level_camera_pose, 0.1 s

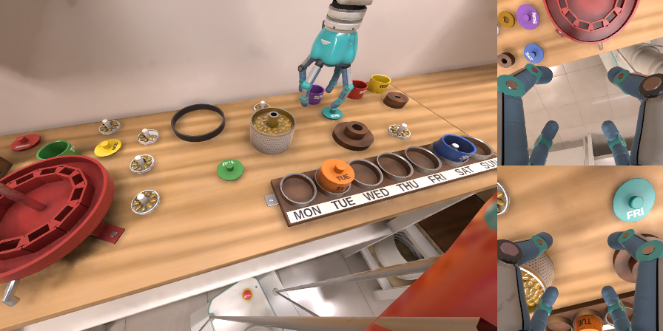R 161 221 385, -1 100 0, 65 1 -76, 75, tips 0 -45 123, 45 0 123, 0 44 124, -45 0 123. L -359 48 -6, 1 100 0, 71 -1 70, 76, tips 0 45 123, 45 0 123, 0 -45 123, -45 0 123. Base. Head -30 52. Camera 313, 0 78 62, 100 0 0
R540555346499600500565501424075t500500500i500500500m500500500r500500500 L410512249501600500571499570076t500500500i500500500m500500500r500500500 B500500500 E500500

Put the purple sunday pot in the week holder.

R541556348498600500561501421076r501500500 L410512249501600500571500570076 B498500500
